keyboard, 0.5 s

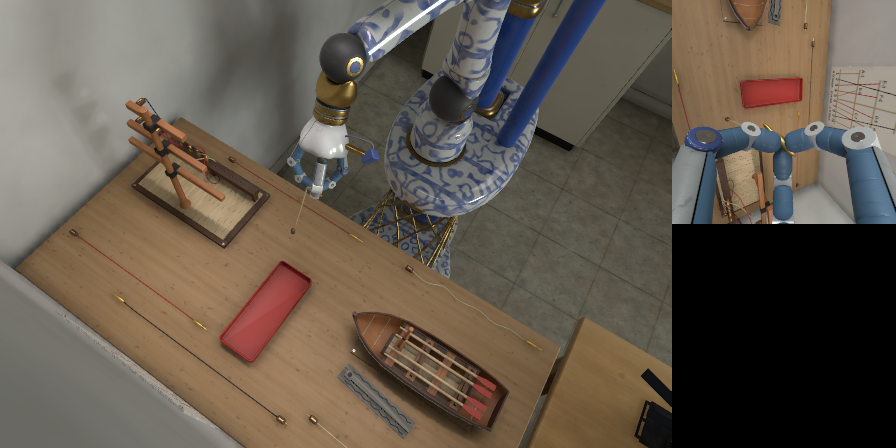R 0 756 469, -16 89 -43, -86 -34 -37, 7, tips 0 -12 131, 9 4 131, -11 5 131. Base. Camera 1152, 5 88 47, 100 -6 0

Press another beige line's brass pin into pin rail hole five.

> d65 f3 s12 k1 q30 j8 x7
